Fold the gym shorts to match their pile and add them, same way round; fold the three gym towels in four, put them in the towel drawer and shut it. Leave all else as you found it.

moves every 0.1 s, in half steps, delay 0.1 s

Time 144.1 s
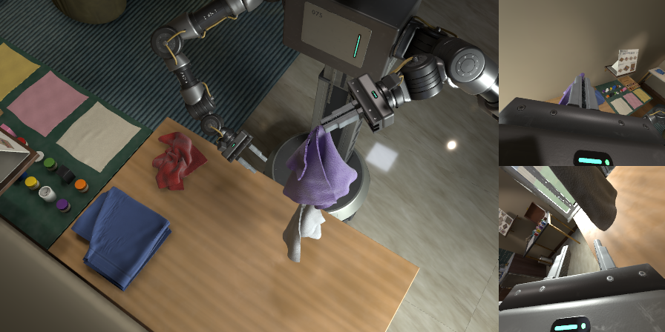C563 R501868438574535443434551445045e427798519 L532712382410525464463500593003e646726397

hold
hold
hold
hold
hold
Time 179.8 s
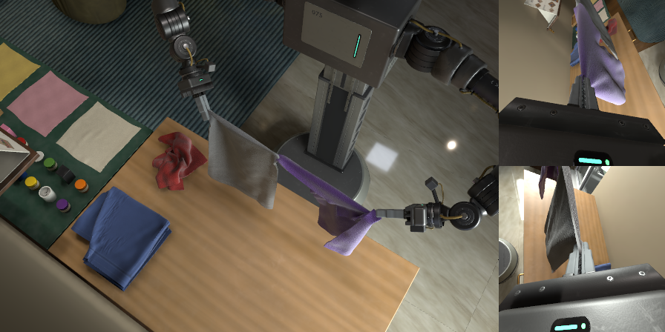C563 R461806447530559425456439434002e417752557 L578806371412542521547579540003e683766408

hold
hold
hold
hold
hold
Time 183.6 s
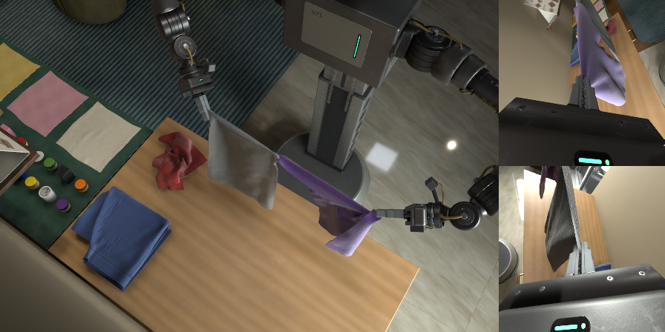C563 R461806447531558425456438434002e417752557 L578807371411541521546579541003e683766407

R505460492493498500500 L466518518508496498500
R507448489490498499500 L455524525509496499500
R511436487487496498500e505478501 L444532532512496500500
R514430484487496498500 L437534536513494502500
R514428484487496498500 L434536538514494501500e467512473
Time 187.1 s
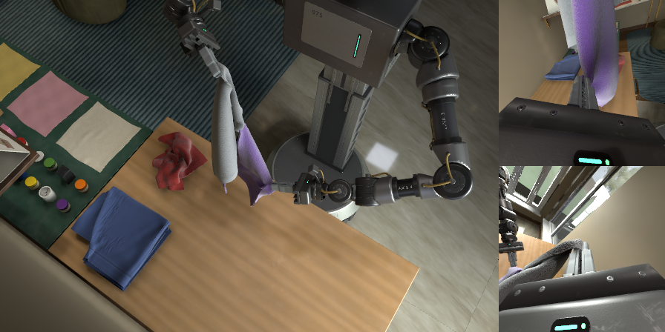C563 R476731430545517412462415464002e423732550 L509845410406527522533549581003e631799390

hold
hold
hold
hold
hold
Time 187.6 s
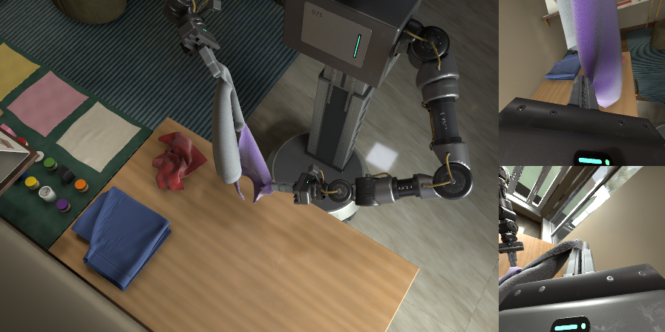C563 R476731430545517412462415464002e423732550 L509845410406527522533549581003e631799390

hold
hold
hold
hold
hold
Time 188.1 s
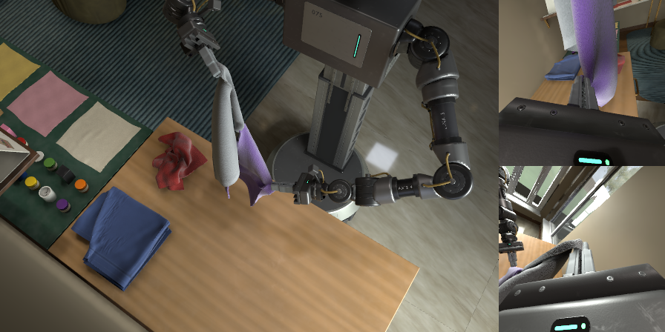C563 R476731430545517412462415464002e423732550 L509845410406527522533549581003e631799390

hold
hold
hold
hold
hold
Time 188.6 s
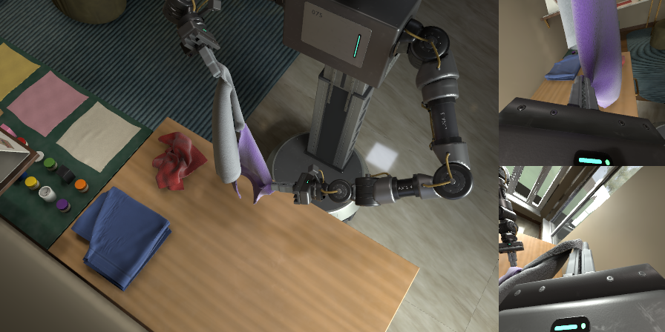C563 R476731430545517412462415464002e423732550 L509845410406527522533549581003e631799390

hold
hold
hold
hold
hold
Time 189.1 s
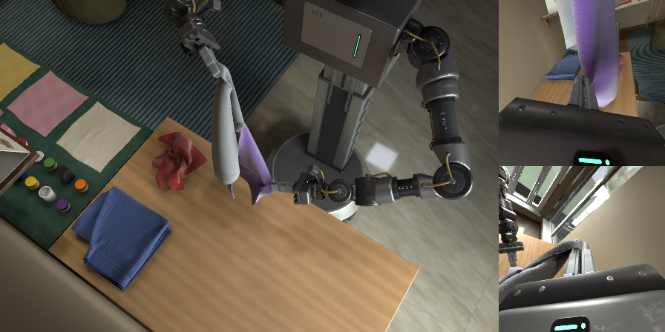C563 R476731430545517412462415464002e423732550 L509845410406527522533549581003e631799390

hold
hold
hold
hold
hold
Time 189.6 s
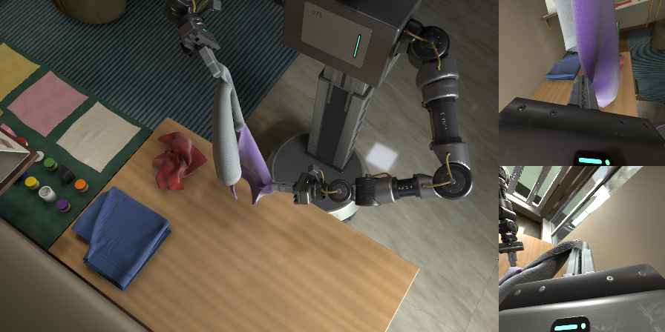C563 R476731430545517412462415464002e423732550 L509845410406527522533549581003e631799390

hold
hold
hold
hold
hold
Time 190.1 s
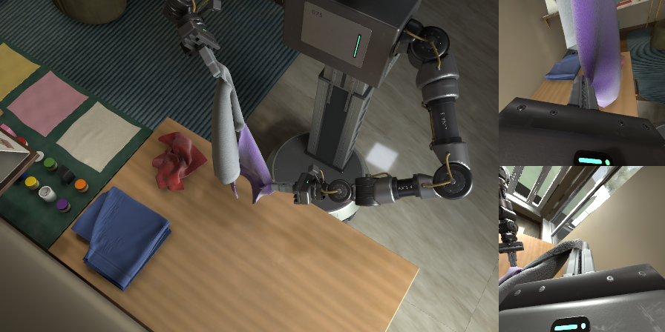C563 R476731430545517412462415464002e423732550 L509845410406527522533549581003e631799390

hold
hold
hold
hold
hold
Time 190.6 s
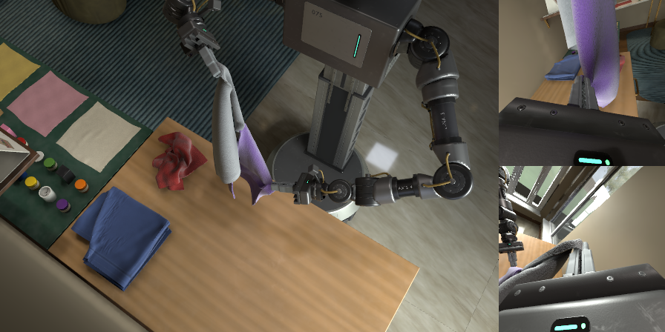C563 R476731430545517412462415464002e423732550 L509845410406527522533549581003e631799390

hold
hold
hold
hold
hold
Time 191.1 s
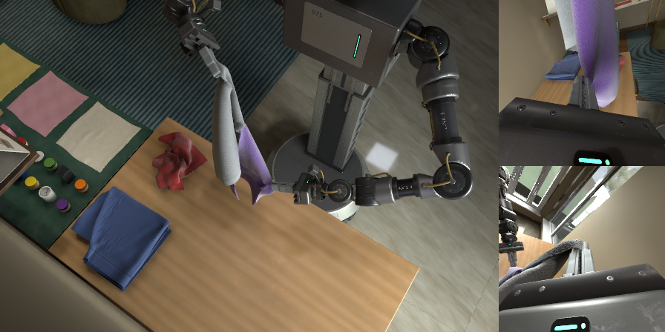C563 R476731430545517412462415464002e423732550 L509845410406527522533549581003e631799390

hold
hold
hold
hold
hold
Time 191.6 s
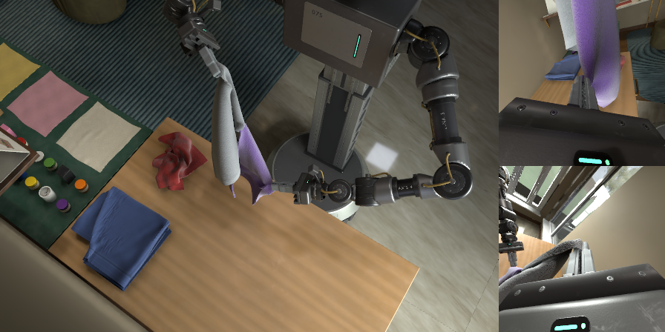C563 R476731430545517412462415464002e423732550 L509845410406527522533549581003e631799390

hold
hold
hold
hold
hold
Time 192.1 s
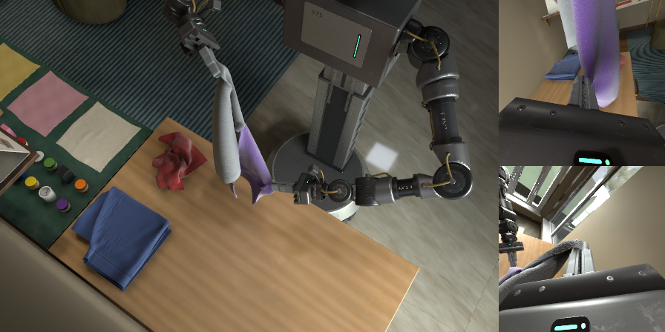C563 R476731430545517412462415464002e423732550 L509845410406527522533549581003e631799390

hold
hold
hold
hold
hold
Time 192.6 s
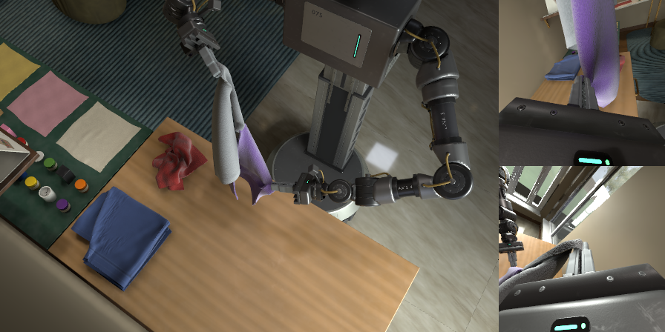C563 R476731430545517412462415464002e423732550 L509845410406527522533549581003e631799390

hold
hold
hold
hold
hold
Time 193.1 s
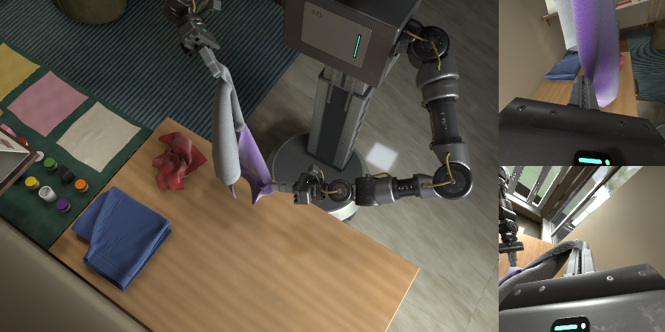C563 R476731430545517412462415464002e423732550 L509845410406527522533549581003e631799390

hold
L500500500500500500540
L500500500500500500540
L500500500502500499540
hold
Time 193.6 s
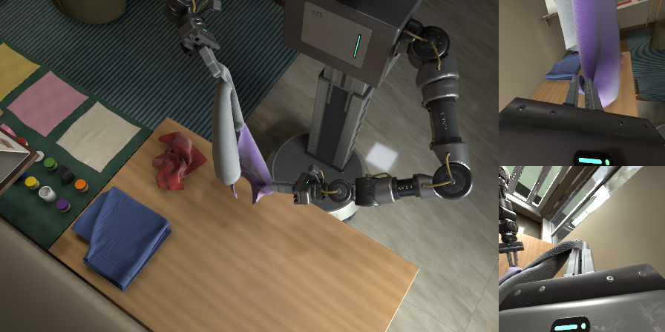C563 R476731430545517412462415464002e423732550 L509845410406527522533548581034e631799390

hold
hold
hold
hold
hold
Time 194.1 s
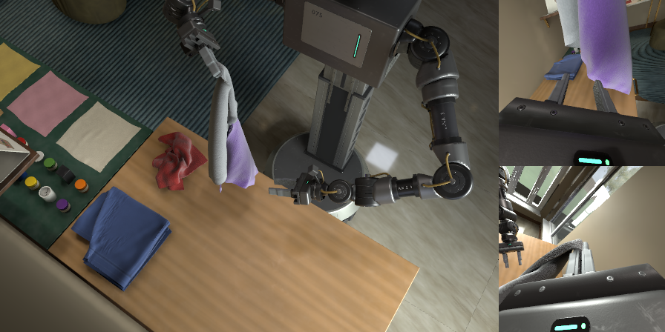C563 R476731430545517412462415464002e423732550 L509845410406527522533548581045e631799390

hold
hold
L506502494495502503503
L512506486491506505508
L516512476487512506500e501492497
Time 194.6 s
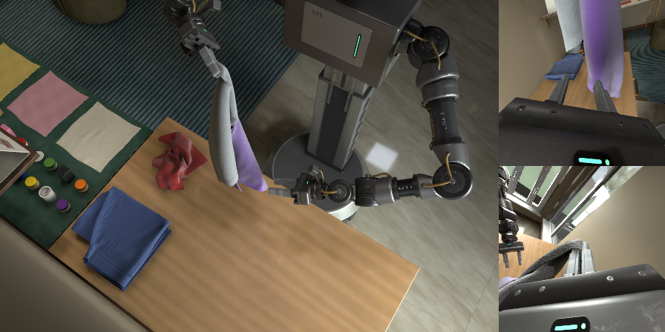C563 R476731430545517412462415464002e423732550 L509845409406526523533550580048e632799390

L516514472484518508500
L504516472479520512500
L495520477478520513504
L490522480478520513500
L489524481479522515500
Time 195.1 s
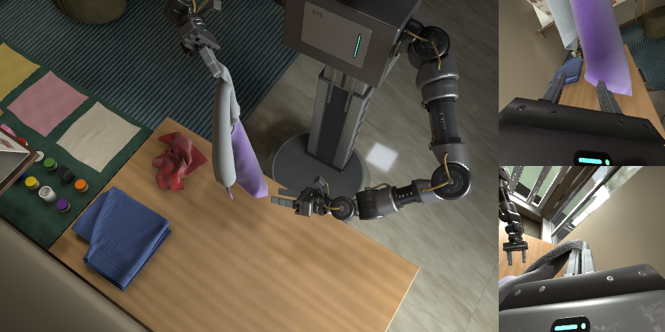C563 R476731430545517412462415464002e423732550 L511850402408522534540566564057e628800389

L486524481479522515500
L486524481479522515500
L487522482478520513500
L490520483481516511503
L492516486486512511500
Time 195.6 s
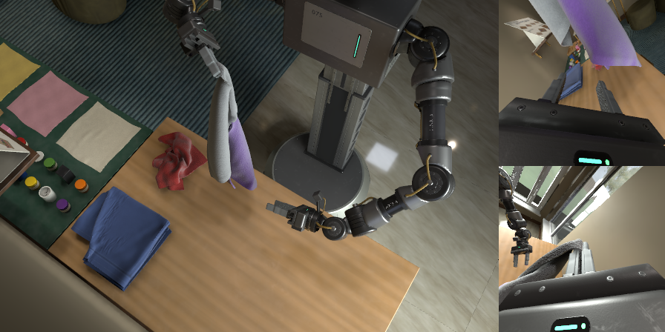C563 R476731430545517412462415464002e423732550 L507856397414518547540581542057e616804391

L495512491490510506500
L498506497495506503500
hold
L500502500
hold
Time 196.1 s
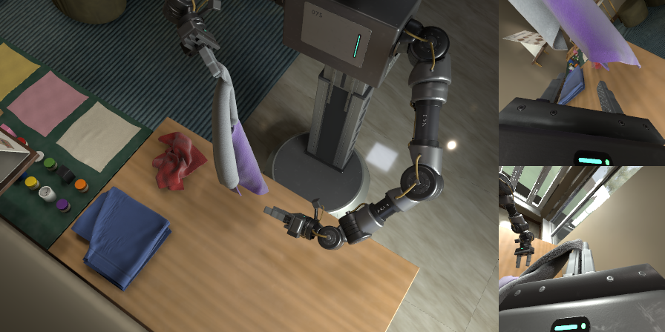C563 R476731430545517412462415464002e423732550 L506858395416517551539585535060e612805392

hold
hold
hold
hold
hold
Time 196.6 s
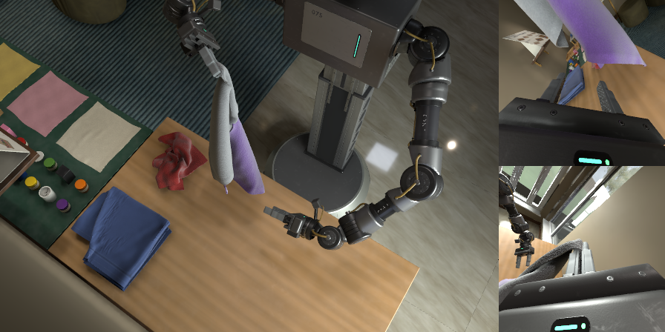C563 R476731430545517412462415464002e423732550 L506858395416517551539585535060e612805392

hold
hold
hold
hold
hold
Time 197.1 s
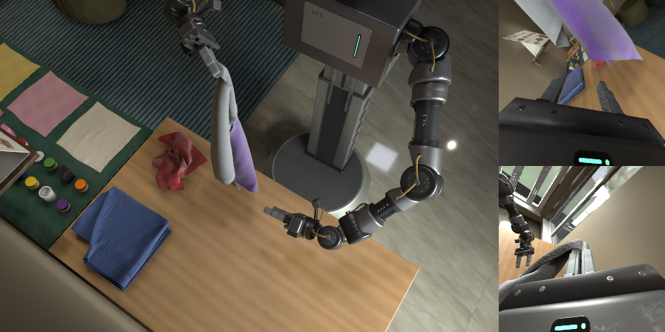C563 R476731430545517412462415464002e423732550 L506858395416517551539585535060e612805392

hold
hold
hold
hold
hold
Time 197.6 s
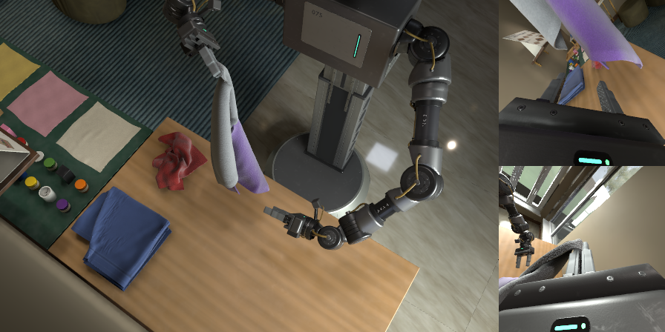C563 R476731430545517412462415464002e423732550 L506858395416517551539585535060e612805392

hold
hold
hold
hold
hold
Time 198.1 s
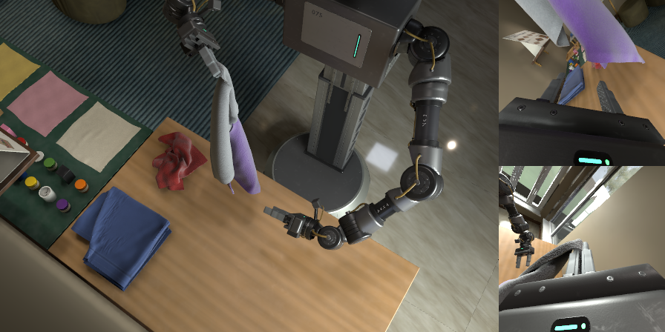C563 R476731430545517412462415464002e423732550 L506858395416517551539585535060e612805392

hold
hold
hold
hold
hold
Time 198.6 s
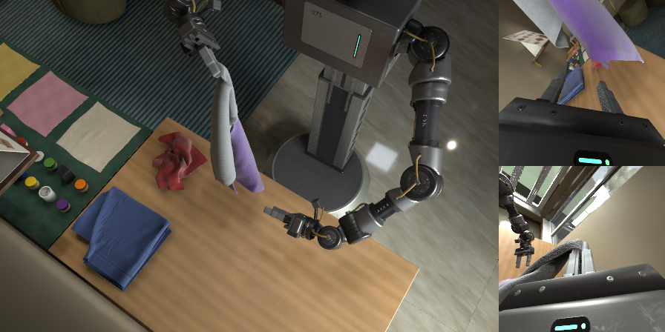C563 R476731430545517412462415464002e423732550 L506858395416517551539585535060e612805392

hold
hold
hold
hold
hold
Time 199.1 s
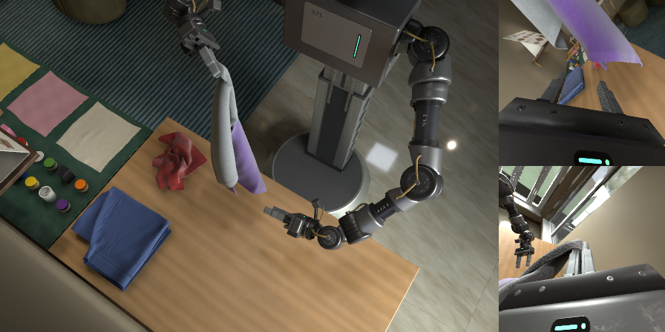C563 R476731430545517412462415464002e423732550 L506858395416517551539585535060e612805392

hold
hold
hold
hold
hold
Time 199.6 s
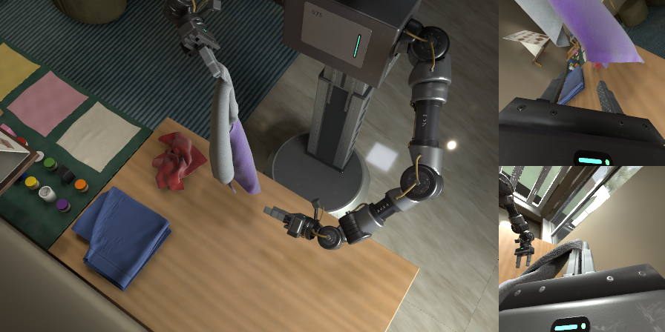C563 R476731430545517412462415464002e423732550 L506858395416517551539585535060e612805392

hold
hold
hold
hold
hold
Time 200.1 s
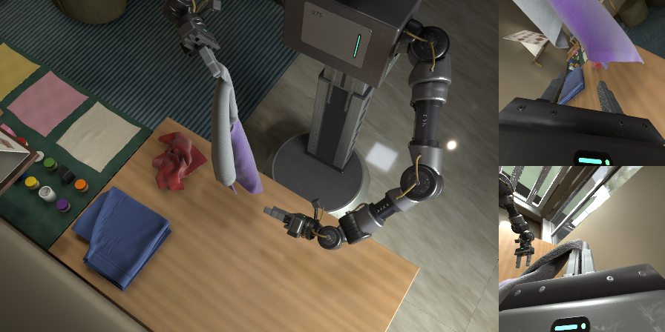C563 R476731430545517412462415464002e423732550 L506858395416517551539585535060e612805392

hold
hold
hold
hold
hold
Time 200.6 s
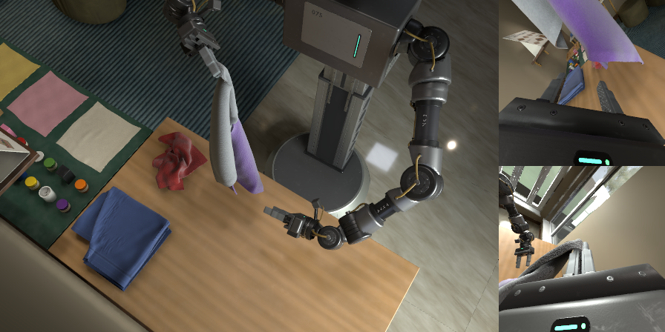C563 R476731430545517412462415464002e423732550 L506858395416517551539585535060e612805392

hold
hold
hold
hold
hold
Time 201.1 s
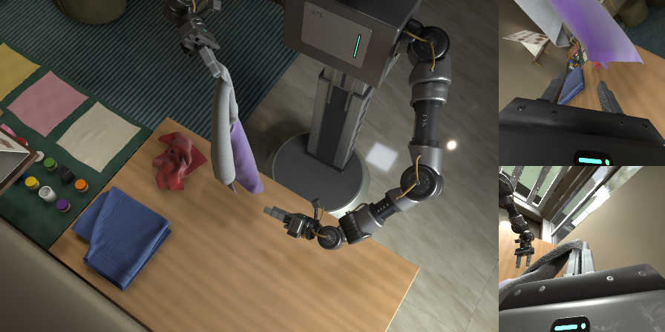C563 R476731430545517412462415464002e423732550 L506858395416517551539585535060e612805392

hold
hold
hold
hold
hold
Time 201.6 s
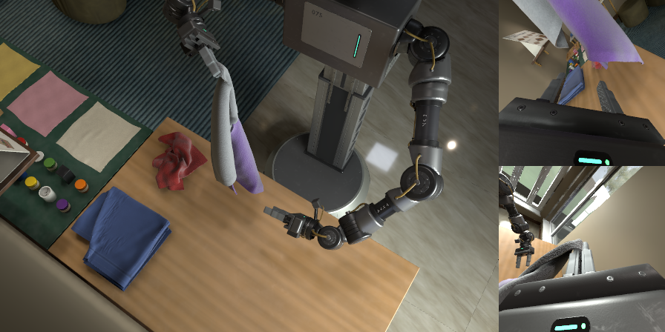C563 R476731430545517412462415464002e423732550 L506858395416517551539585535060e612805392

hold
hold
R503498501502502496500 L504498500502498499500
R502498499505504490500 L508498502506496499500
R502498499507504481500 L514500503511496498500
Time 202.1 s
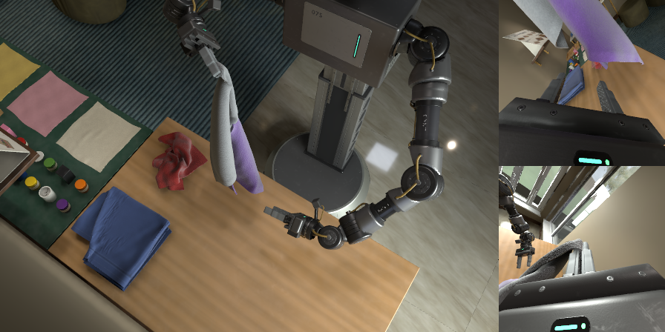C563 R476731430544517412459417463002e423732550 L507858395415517550539584537060e613805392

R502498499510506478500e501496502 L518500506512494497500
R500498500511508472500 L520500506514492496500
R503498501514510468500 L523500507516492495497
R500500500515510467500 L522502510517492494500
R502500499515510470500 L521500511516494495500
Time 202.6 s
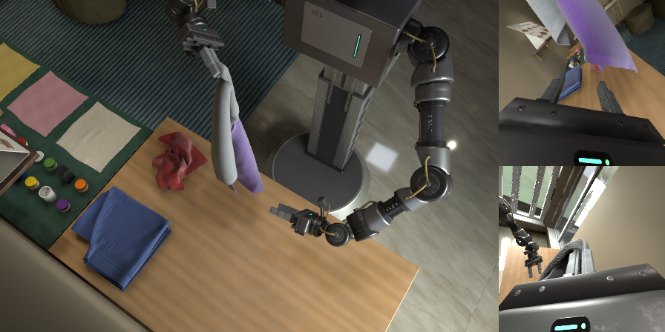C563 R476730430542516411437434459002e423732549 L512858397413514547539577550057e621807392

R502500499514508468500 L521500511516492495500
R502500499515508467500 L519502512517492497500
R500500500515508467500 L517502513518492496500
R500498500515510467500 L518502515517492494500
R500498500514510468500 L517502516516492495500
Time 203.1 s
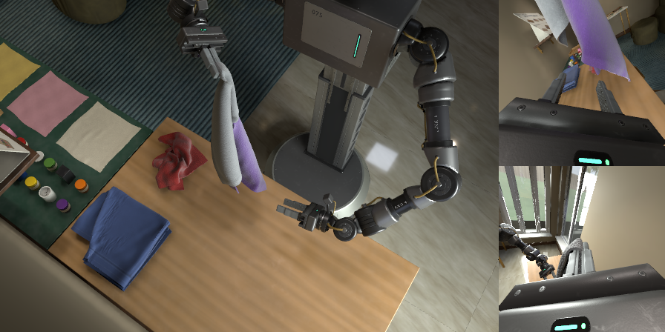C563 R476731430539516409417464458002e423732549 L517859401410511542538565565057e629809394

R502498499515508470500e504490500 L517502516517492497500
R500500500516508469500 L515502517519492496500e522504505
R500500500515510467500 L515502517517494494497
R500500500514510468500 L513502518516494495500
R500500500514510468500 L514502519517492497500
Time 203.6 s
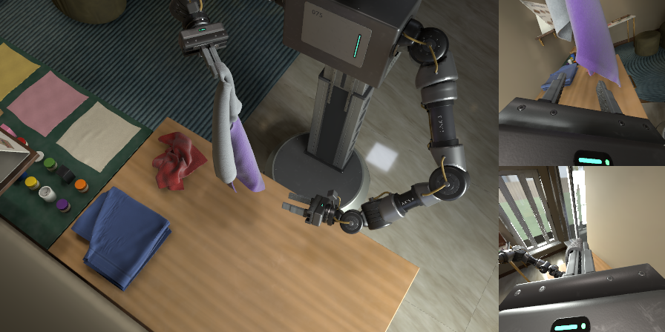C563 R476731429537517409408491461002e423731549 L521859405408509538537554576055e634811395

R500498500514508468500 L512502521517492497500
R500500500513508467500 L512502521517492497500
R500500500513510467500 L511502522518492499500
R500500500513510467500 L509502523518492499500
R502498499513508467500 L508504525518492499500
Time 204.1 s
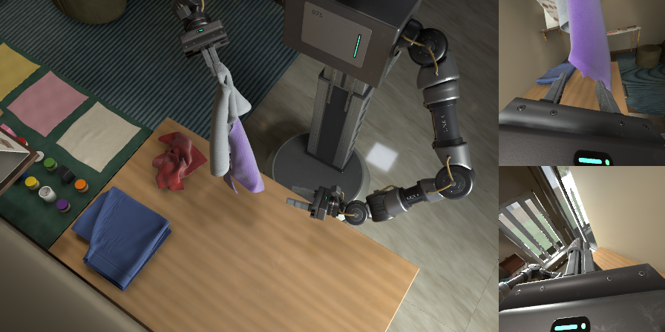C563 R476731429534517408407522470002e423731548 L524860410405506532532540586054e640814399

R502498499511508468500 L507504526518492499500
R500500500511510468500 L506504529518494499500
R500500500513510467500 L505504527518494499497
R500500500513508467500e503494501 L503504528518492499500
R500500500511508468500 L502504529518492499500
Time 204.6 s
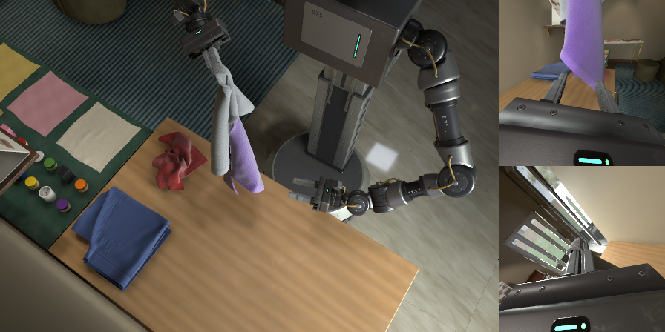C563 R476731429532517407416551481002e423731548 L525861417404503526526525593051e644819402

R500500500511510468500 L502504534518492499500
R500500500513510467500 L500504535518492499500
R500500500513510467500 L500506535518492499500
R500502500511508468500 L499506533518492499500
R500502500509508469500 L498504532516494500500
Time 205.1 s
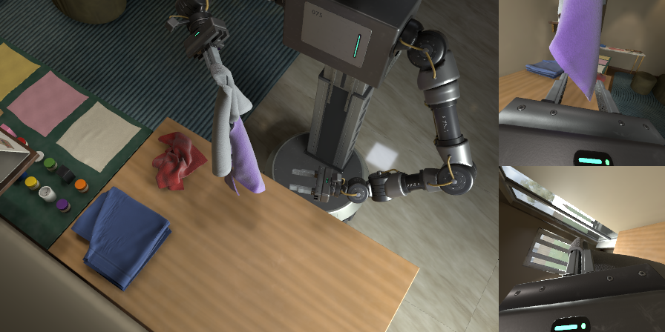C563 R476731429529518406434575493002e423730547 L525862425402501519519509598051e646825407

R498500501508508471500 L497504530513494499500
R498498501508506479500 L498504524511496498500
R500500500507504484500 L499502517509496499500e496508505
L499502510
hold
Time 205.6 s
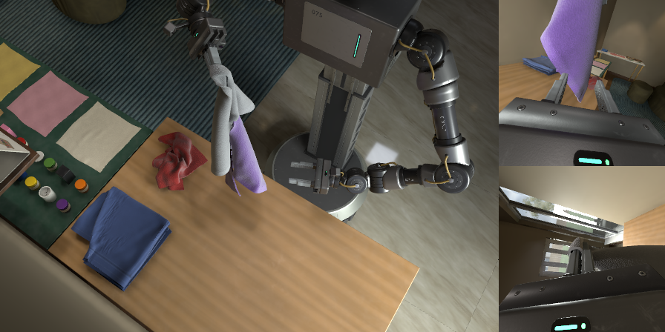C563 R476731429528518406448585501002e423730547 L525863431401500516516500599051e645828410

hold
hold
hold
hold
hold
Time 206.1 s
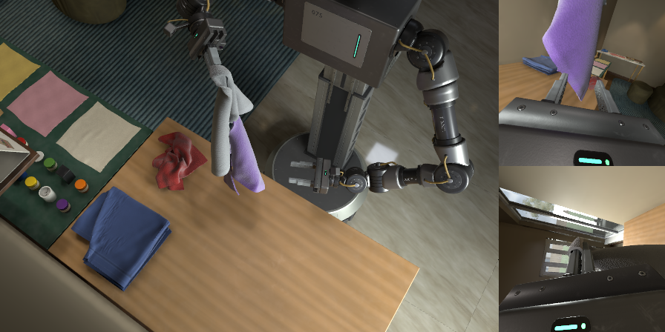C563 R476731429528518406447585501002e423730547 L525863431401500516516500599051e645828410

hold
hold
hold
hold
hold
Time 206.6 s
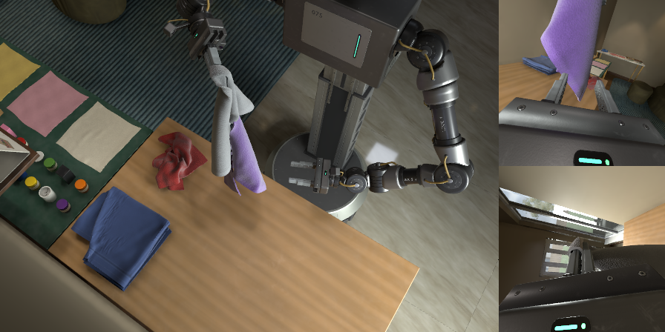C563 R476731429528518406447585501002e423730547 L525863431401500516516500599051e645828410

hold
hold
hold
hold
hold
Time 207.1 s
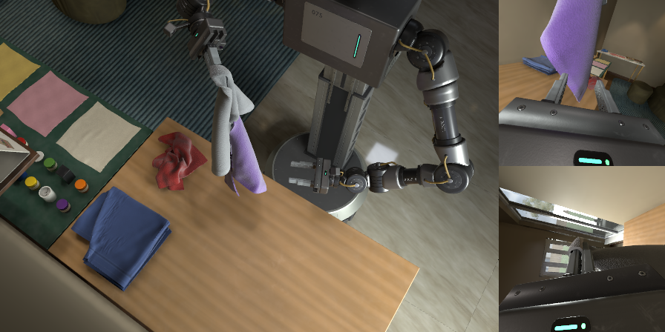C563 R476731429528518406447585501002e423730547 L525863431401500516516500599051e645828410

hold
hold
hold
hold
R501494502499498498500 L503496493501502502500
R504488502499496498500 L508492486500502504497
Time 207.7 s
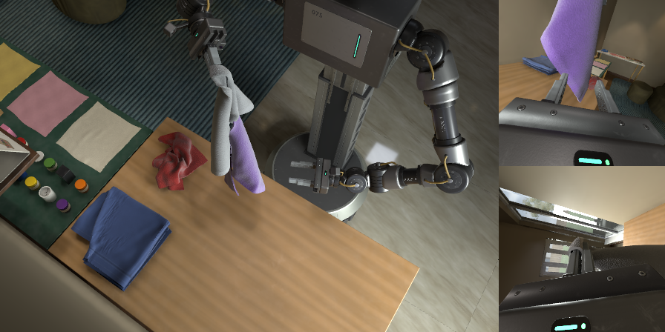C563 R476731429528518406447585501002e423730547 L525863431401500516516500599051e646828410

R505482504499494498500 L513488476500504504500
R505478504499490498500 L517484471501504506500
R506476506499488498500e501496506 L519482465501506506500
R508474505496488498500 L520480464502506508500
R506472506496488498500 L518480464501506509500
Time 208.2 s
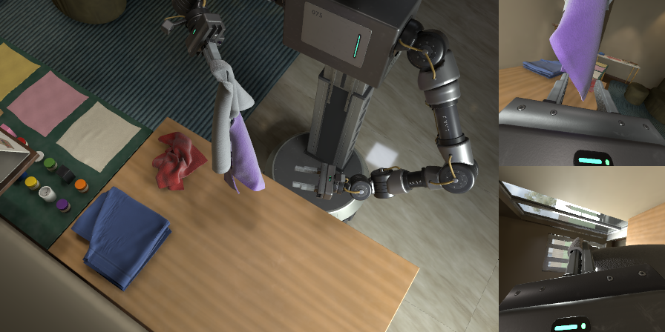C563 R477726430537516408448586495002e424730548 L529859423402494520520500598048e648824408

R507474508496488498500 L515482467501506509500
R507476508497486499500 L507482470502508508500
R506478506499486498500 L503484475502508508500
R508478505498486497500 L498484478502506508500
R509480506496486498500 L493486481502506508500
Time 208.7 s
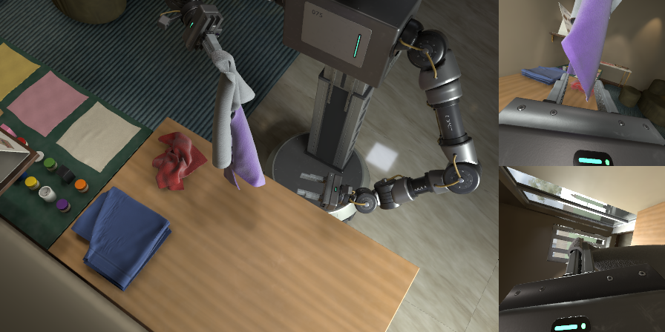C563 R478720431546514412450586488002e423731548 L531855416404487526526500597048e648822406

R509480506497486499500 L491486485502508508500
R507480508499484498500 L489486486501508506500
R509480506499484498500 L489488486503506505500
R510482505499484498500 L491488485503506505497
R510482505499484498500 L491488485501506506500
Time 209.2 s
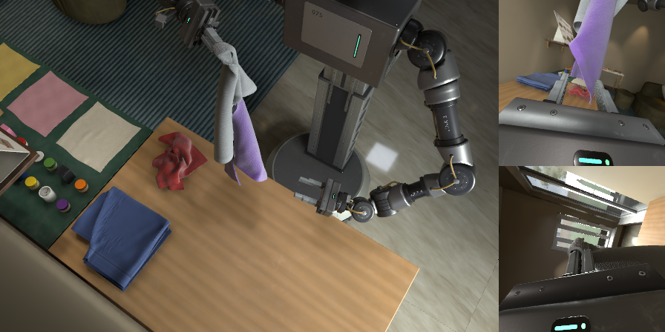C563 R481715433558513419453586480002e423731546 L528852412407481531532499595048e644823405

R510482505498484497500 L491488485501508506500
R510482505496484498500 L491488485502508508500
R508484505497486499500 L489490486504506507500
R510484505499486498500 L490490487503506505500
R510484505499484498500 L492490486501508506500
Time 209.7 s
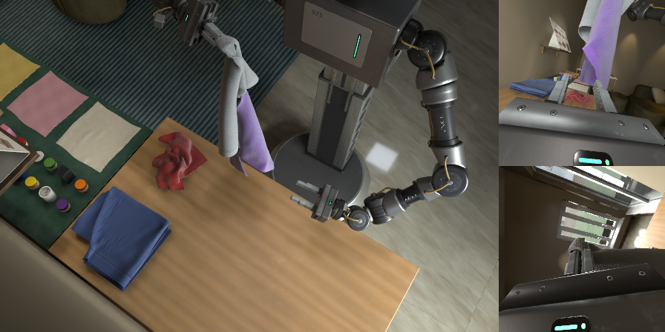C563 R483711434569511429458586472002e423731542 L526849407411474537539499592045e639824405

R512484504499484498500 L493490485501508506500
R510486505499484498500 L492492486503506505500
R512488504498484497500 L489492486503506505500
R510488505498484497500 L492494486501506506500
R509488504499486498500 L493494488501506506500
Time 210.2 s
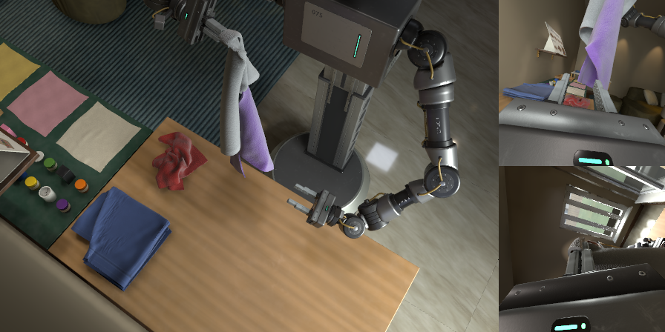C563 R486707435579509439463587466002e423732538 L523847403415469542544500590045e632826405

R509490504497488499500e504494488 L494494490503506505500
R509492504497490499500e504494491 L493496492502504503500
R508494505499492498500e502498492 L496498493502502503500
R504496502e500502493
Re501502497
